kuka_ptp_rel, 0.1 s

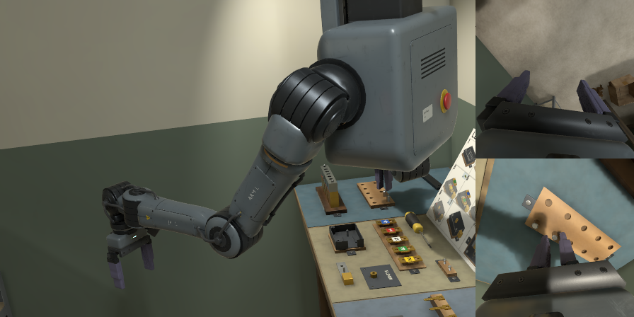R joints 9 17 43 78 46 -99 7, 309 -650 51, 0 0 -100, 99 -14 0, 21. L joints 32 -1 0 65 -7 -98 8, 609 221 94, 0 0 -100, 0 100 0, 94. Torso joints 535. Camera -462 1088 777, 60 -75 -29, -80 -59 -12

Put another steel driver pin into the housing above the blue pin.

R: PTP_REL {A1 0.31, A2 -0.38, A3 0.56, A4 -0.63, A5 -0.25, A6 0.92, A7 -0.27}
L: PTP_REL {A1 -0.05, A2 0.00, A3 0.00, A4 0.05, A5 0.00, A6 -0.02, A7 0.00}
